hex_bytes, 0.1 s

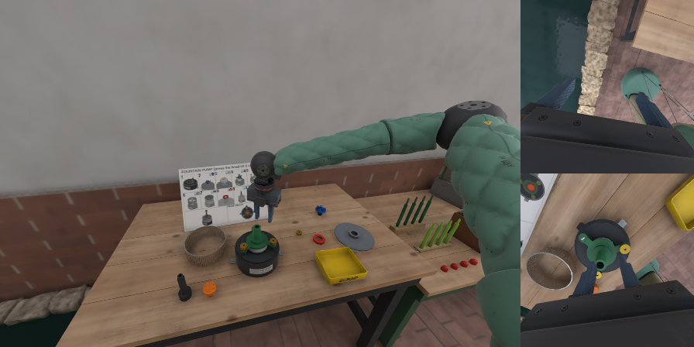R 14 438 533, 0 100 1, 93 0 -38, 40. L -632 299 105, 0 100 0, 98 0 21, 110. Base. Camera 641, 0 44 90, 100 0 0

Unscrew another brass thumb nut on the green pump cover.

6EF79C816809801A1EA3C7FD7FC801800800800000800800800
